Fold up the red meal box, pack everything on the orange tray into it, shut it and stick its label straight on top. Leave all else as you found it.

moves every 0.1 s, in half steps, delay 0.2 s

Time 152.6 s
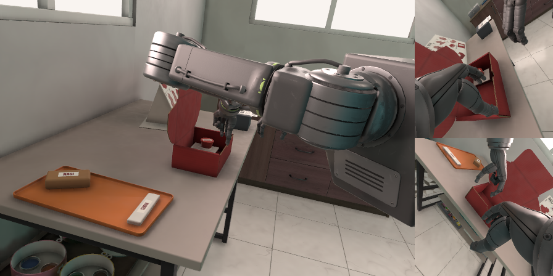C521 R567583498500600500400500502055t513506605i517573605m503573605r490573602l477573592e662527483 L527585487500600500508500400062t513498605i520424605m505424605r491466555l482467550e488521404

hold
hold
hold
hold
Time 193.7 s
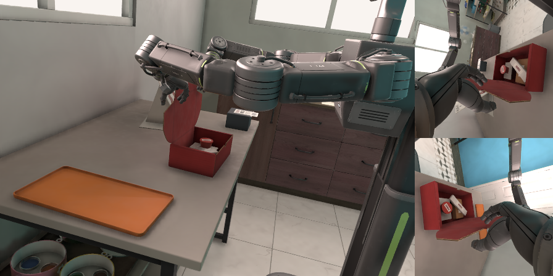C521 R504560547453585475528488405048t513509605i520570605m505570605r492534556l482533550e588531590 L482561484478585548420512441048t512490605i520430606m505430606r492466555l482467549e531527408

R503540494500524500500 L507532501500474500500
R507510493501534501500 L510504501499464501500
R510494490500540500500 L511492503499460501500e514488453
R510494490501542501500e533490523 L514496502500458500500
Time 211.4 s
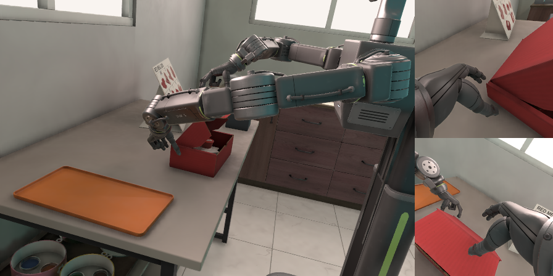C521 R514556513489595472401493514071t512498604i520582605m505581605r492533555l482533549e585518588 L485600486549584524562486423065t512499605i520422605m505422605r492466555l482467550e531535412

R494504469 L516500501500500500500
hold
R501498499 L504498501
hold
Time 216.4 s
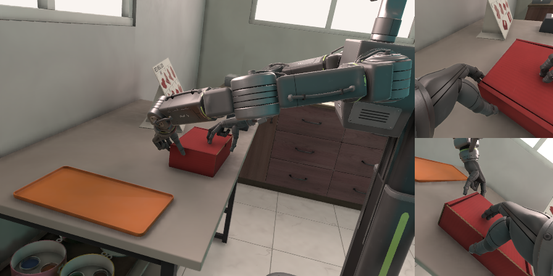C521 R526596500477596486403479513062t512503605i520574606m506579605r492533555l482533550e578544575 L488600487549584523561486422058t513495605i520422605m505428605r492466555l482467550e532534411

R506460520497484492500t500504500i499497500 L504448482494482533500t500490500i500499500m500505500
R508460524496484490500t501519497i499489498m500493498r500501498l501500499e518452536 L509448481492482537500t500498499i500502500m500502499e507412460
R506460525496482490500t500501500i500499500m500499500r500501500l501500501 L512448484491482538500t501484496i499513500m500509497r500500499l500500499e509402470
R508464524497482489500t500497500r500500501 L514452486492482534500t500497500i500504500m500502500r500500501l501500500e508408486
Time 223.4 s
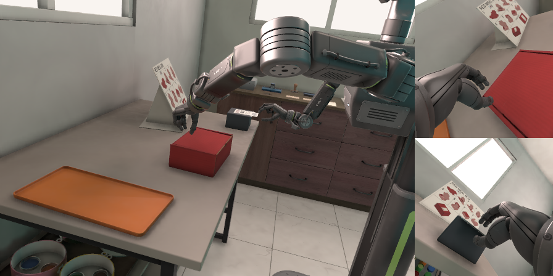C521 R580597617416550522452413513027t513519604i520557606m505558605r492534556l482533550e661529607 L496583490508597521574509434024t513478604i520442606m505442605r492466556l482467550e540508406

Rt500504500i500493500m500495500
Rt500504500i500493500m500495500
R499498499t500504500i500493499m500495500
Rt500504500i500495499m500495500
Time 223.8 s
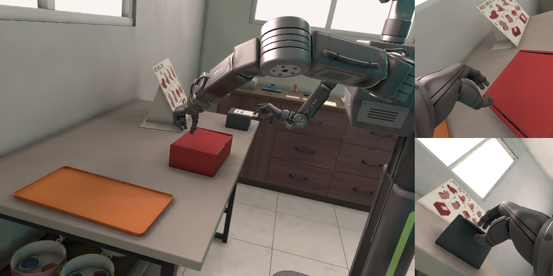C521 R575598618416550522452413513015t513523604i520549606m505552605r492534556l482533550e657531607 L496583490507597521574509434024t513478604i520442606m505442605r492466556l482467550e541508405

Rt500504500i499499499m500495500
Rt500505500m500495500
Rt500505500m500499499
Rt500505500i500499500
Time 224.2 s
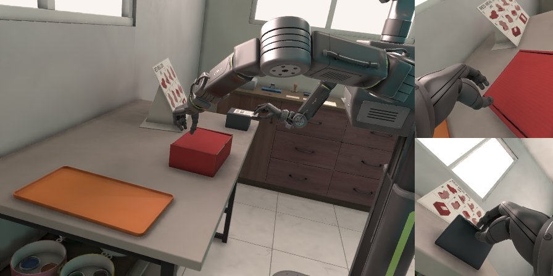C521 R575598618416550522452413513007t513528604i520547606m506547606r492534556l482533550e657531607 L496583490507597521574509434024t513478604i520442606m505442605r492466556l482467550e541508405

Rt500505500
R501498499t500505500m500499500
R501492499t500503499i500497499m500498499
R499484499t500508497i499494498m499495498r500500498l500500499
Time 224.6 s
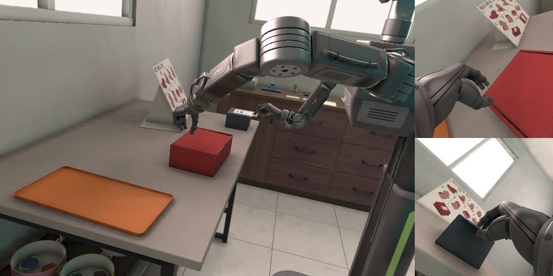C521 R575598618416550522452413513003t513533605i520547606m506548605r492534556l482533550e657531607 L496583490507597521574509434024t513478604i520442606m505442605r492466556l482467550e540508405

R496474499t501513494i498492497m499492496l501500498
R494466500i498492497r500500497
R490460502t501512495i498492497m500493497l501500498
R490454502r500500498l500500498
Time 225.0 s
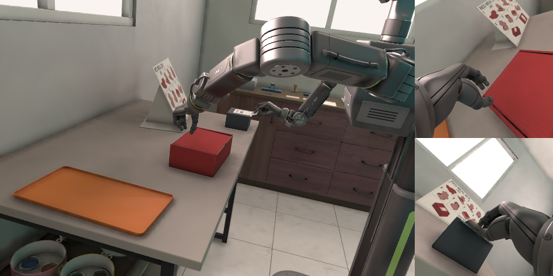C521 R574595619416550522452413513000t513536604i520546605m505546605r492534554l482533549e658530607 L496583490507597521574509434024t513478604i520442606m505442605r492466556l482467550e540508405

R487446502r500500498l500500498
R486440503m499494497r500500498l500500498
R489432503r500500498
R490424502r500500498l500501498
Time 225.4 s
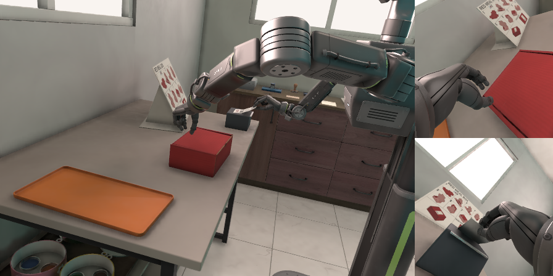C521 R572587619416550522451414513000t513536603i519545605m506545605r492534552l482533546e662526607 L496583490507597521574509434024t513478604i520442606m505442605r492466556l482467550e541508405

R496426499
R500434497r500501498l500501498
R500456497
R500476497
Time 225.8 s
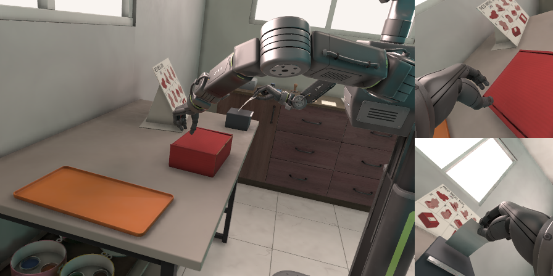C521 R570575620416550522451414513000t513536603i519545605m506545605r492534549l482534544e669521605 L496583490507597521574509434024t513478604i520442606m505442605r492466556l482467550e541508405

hold
Rr500501499l500501499
hold
hold
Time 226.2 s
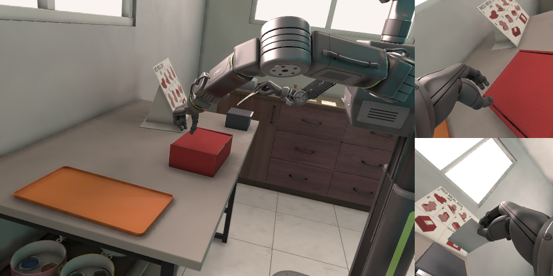C521 R570571620416550522451414513000t513536603i519545605m506545605r492534548l482534543e672519604 L496583490507597521574509434024t513478604i520442606m505442605r492466556l482467550e540508406

B498501495
B490506482
B481512464
B474516450
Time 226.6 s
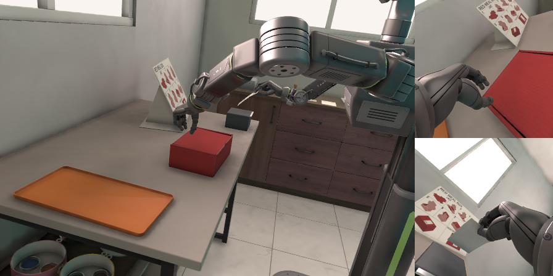C521 R572571620417550523452414514000t513536603i519545605m506545605r492535547l482535542e673519604 L496583491508597521574509433024t512478604i520442606m505442605r492466556l482467550e540508406

B470519443
B470519443
B474516450
B482511464
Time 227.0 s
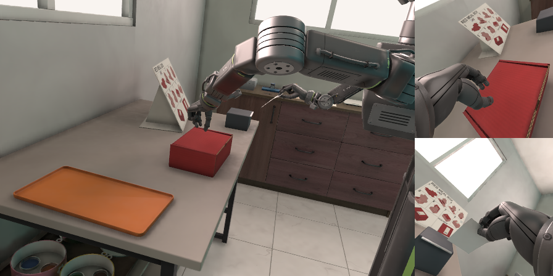C521 R604571618421550535455413521000t513536603i519545605m506545605r492535547l482535542e698519589 L510582503511597520562509422024t513478604i520442606m505442605r492466556l482467550e539508411

B492506483
R497502503
hold
hold
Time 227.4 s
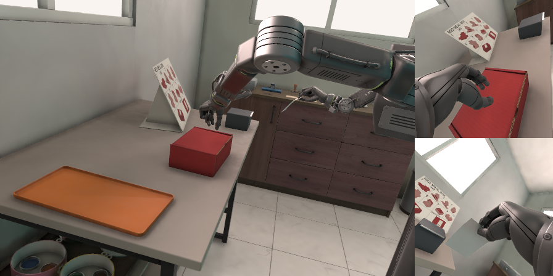C521 R622571615424550542457413524000t513536603i519545605m506545605r492535547l482535542e716519575 L517583508512597519555509417024t513478604i520442606m505442605r492466556l482467550e539509416

Rt501510496m499493496r499501499
hold
hold
hold
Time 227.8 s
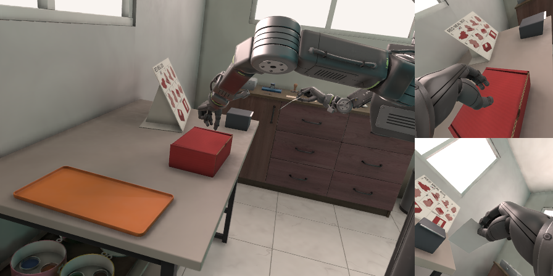C521 R621571616424550542456413525000t513536603i519545605m505545604r492536547l482535542e716519575 L517583509513597519555509417024t513478604i520442606m505442605r492466556l482467550e538508416

hold
hold
hold
R481498476 L497498494501502501500
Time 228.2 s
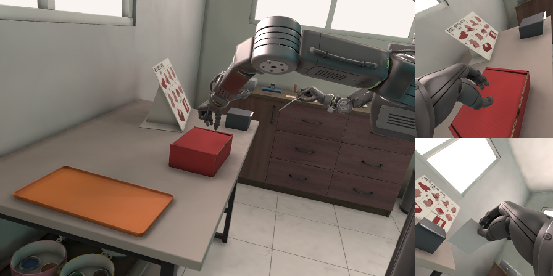C521 R621571616424550542456413525000t513536603i519545605m505545604r491536547l482535542e716519575 L516583509513597519555509417024t512478604i520442606m505442605r492466556l482467550e539508416

R458498454500498500500 L491498492502506504500e500506494
R433496431500496500500 L486500489502508504500e500510492
R420496419 L483502486502512504500e500516489
R411496407500496500500 L484502485502512504500e500516489
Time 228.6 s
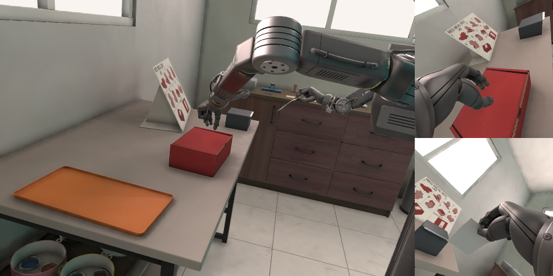C521 R617571612424550542456413524000t513536603i519545605m505545604r491536547l482535542e714520576 L516583508512598519554510416024t513478604i520442606m505442605r492466556l482467550e539509415

R410496403500496500500 L483500483502512507500e500520486
R408496402500494500500 L481498485502512507500e501524482
R407496403 L481500485502514507500
R406496402500494500500 L481500485503514506500
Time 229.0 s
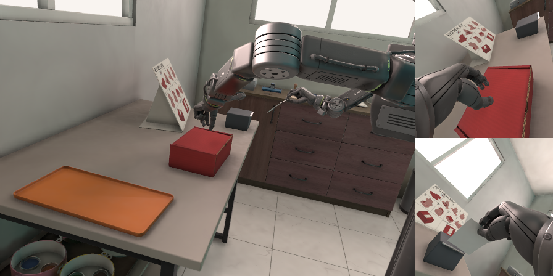C521 R601571596423550540456413524000t513536603i519545605m505545604r491536547l482535542e707524580 L512583506510598519547512413024t512478604i520442606m505442605r492466556l482467550e539511413

R406498402 L481500485503514506500
R408498402500494500500 L481500485503512506500
R408496402e383546510 L481500485503512506500
R408496402500494500500 L481500485502512507500
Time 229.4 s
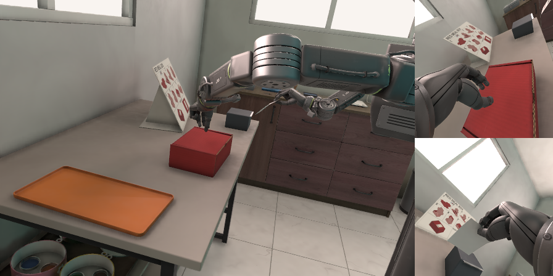C521 R584571580422550538455413522000t513536603i519545605m505545604r491536547l482535542e692532585 L509583504508598519539515409024t513478604i520442606m505442605r492466556l482467550e539516410

R407496403 L481500485502514507500
R407496403500494500500e393568476 L481500485502514507500
R407496403e406584460 L481498485503514506500
R408496402500494500500e414594446 L483498486503512506500
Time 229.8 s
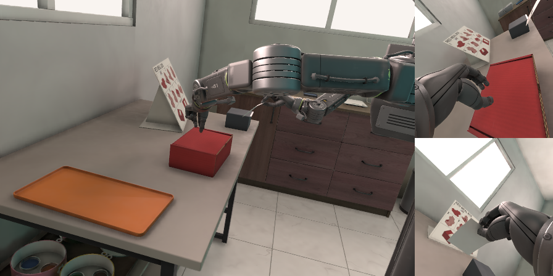C521 R568570563421550536454413521000t513536603i519545605m505545604r491536547l482535542e672541586 L505584501506598520532517407024t513478604i520442606m505442605r492466556l482467550e539520408

R410496403e411586437 L483500486503512506500
R410498406499496501500e406570433 L483500486502512507500
R408496405500496503500e408562426 L481500488502512507500
R408496405 L483500486502514507500
